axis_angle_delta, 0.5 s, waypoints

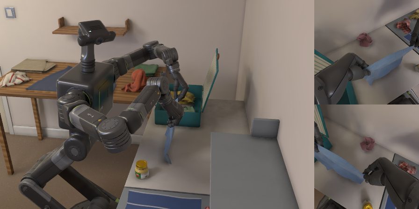R 414 -51 238, -32 30 -90, 95 17 -28, 0, tips 15 51 122, 22 57 127, 4 41 122, -12 47 122, -27 49 109. L 400 161 237, -27 -35 -90, -96 4 28, 0, tips 16 -47 125, 23 -56 127, 4 -46 125, -13 -47 121, -28 -49 110. Base. Camera 644 -1337 951, -20 88 -44, 98 22 0

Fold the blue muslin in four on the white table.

right position: 3.8 0.2 -3.0; rotation: -0.04 0.98 0.19 0.9; gripper: 0.0; thumb: 0.5 3.2 -2.1; index: -0.2 -2.8 -1.3; middle: 0.1 -0.5 -0.3; ring: 0.0 0.0 0.0; little: 0.0 0.0 0.0
left position: 3.7 0.2 -3.0; rotation: -0.34 0.91 -0.23 0.7; gripper: 0.0; thumb: 0.5 -4.2 -2.5; index: -0.4 2.6 -1.3; middle: 0.1 1.0 -0.6; ring: 0.0 0.0 0.0; little: 0.0 0.0 0.0
base: 0.0 0.0 0.0
